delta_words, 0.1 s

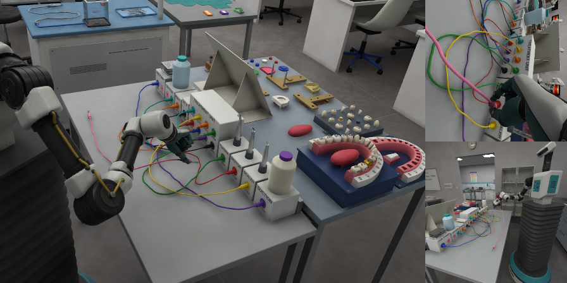R -11 872 1146, 56 82 -12, -1 15 99, 0, tips 13 39 123, 21 60 126, 6 45 62, -10 43 56, -22 42 51. Base. Camera 1022, 5 57 82, 100 -9 0

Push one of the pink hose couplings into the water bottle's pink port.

R right 1 up 2 away 2 tipaway 0t505508497i496487495m500500500r500500500l501500500 B500500500
